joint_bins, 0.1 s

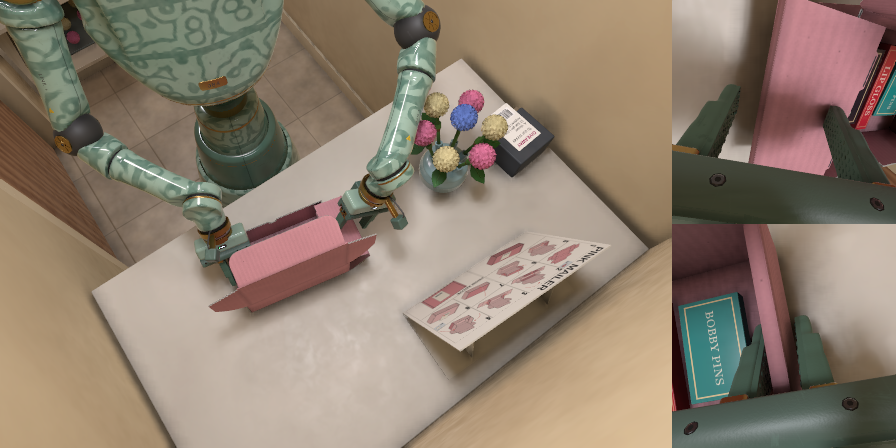R joints 28 13 -55 79 20 -69 70, 504 -74 29, 59 7 -81, 10 -99 -1, 19. L joints 42 40 -60 80 93 -70 53, 476 202 72, 11 -41 -90, 10 -90 43, 68. Torso joints 461. Base. Camera 854 64 1148, -34 9 -94, 30 96 -1

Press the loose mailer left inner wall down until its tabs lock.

128 127 128 126 127 130 128 56 128 128 128 128 128 128 128 157 128 128 128 128
